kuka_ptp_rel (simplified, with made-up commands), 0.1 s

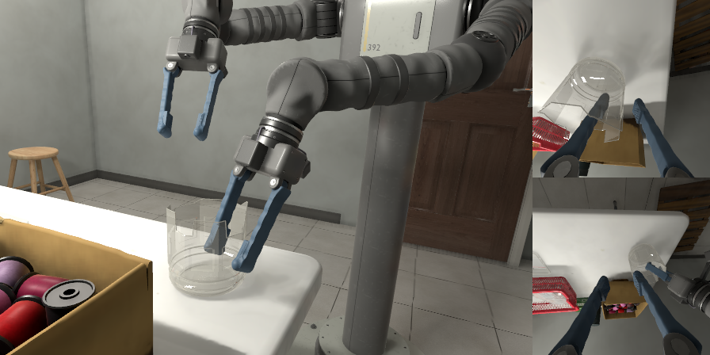R joints 77 32 -77 82 91 -81 48, 707 -128 949, 42 21 -88, -44 90 0, 48. L joints 67 5 -72 42 68 -69 49, 781 53 809, 46 -8 -88, 18 98 0, 48. Camera 1136 369 1052, -78 -57 -27, -60 80 5

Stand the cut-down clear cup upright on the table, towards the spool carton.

L: PTP_REL {A1 1.10, A2 1.10, A3 0.51, A4 2.79, A5 1.29, A6 -3.01, A7 1.81}
